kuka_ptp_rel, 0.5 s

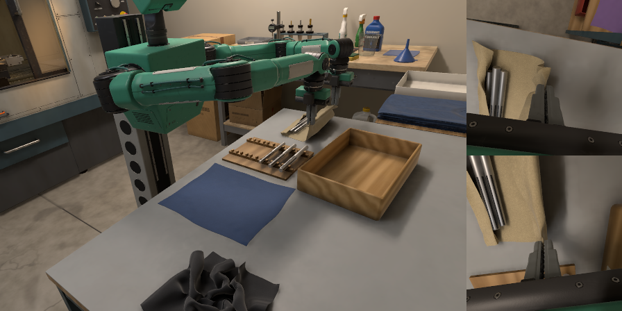R joints 98 -4 -96 71 -81 86 -9, 588 153 80, 0 0 -100, 99 -11 0, 3. L joints 86 54 -78 92 88 -98 -59, 627 356 91, 0 -1 -100, 99 -11 0, 2. Torso joints 500. Base. Camera 858 -877 514, -45 76 -48, 87 48 -6

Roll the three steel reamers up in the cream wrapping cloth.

R: PTP_REL {A1 -2.87, A2 -1.36, A3 -1.61, A4 -6.46, A5 -1.55, A6 -1.60, A7 -5.03}
R: GRIP(4.6)
L: PTP_REL {A1 -2.49, A2 -4.54, A3 -1.40, A4 -7.72, A5 -2.60, A6 3.72, A7 -3.32}
L: GRIP(1.6)
SET_torso({t1 4.0})
